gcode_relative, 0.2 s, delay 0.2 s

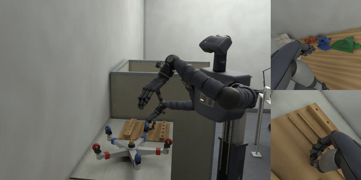R 133 -645 794, 0 0 -100, 95 -31 0, 9, tips 16 35 124, 24 58 125, 5 60 125, -10 41 57, -22 40 52. L 546 95 1280, 0 0 -100, -100 0 0, 96, tips 15 12 123, 21 -106 124, 4 -106 125, -13 -107 122, -28 -104 102. Base. Camera 1134 1150 1672, -42 -87 -26, -90 43 0

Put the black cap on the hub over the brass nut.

T1 G91 G1 X41.1 Y19.1 Z21.7 A0.0 B0.0 C0.0 S0.0
T1 M100 (ring) 0.1 1.0 -1.1
